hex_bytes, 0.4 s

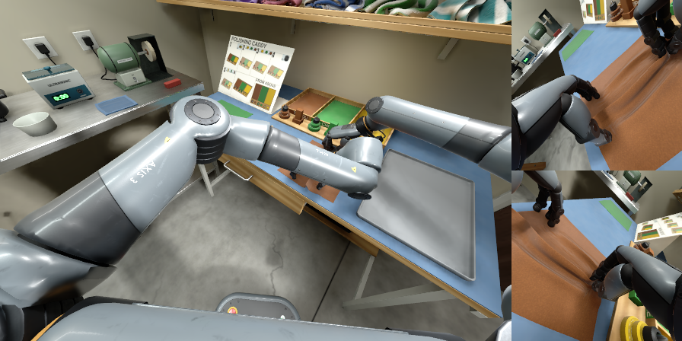R 301 461 504, -1 100 1, -84 -1 53, 0, tips 14 44 121, 24 53 125, 6 57 125, -13 49 121. L 185 462 372, -1 100 0, 66 1 -75, 74, tips 17 -3 123, 27 -89 124, 6 -99 124, -16 -84 121. Base. Head 5 49. Camera 1298, 0 75 66, 100 0 0

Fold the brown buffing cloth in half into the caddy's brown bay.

7FD80E800800800800FFF8008008008008008008008008008008008008007FA7FE8008008006F97FB7CD7FD7F083B7F980080080080784F800800800800800800
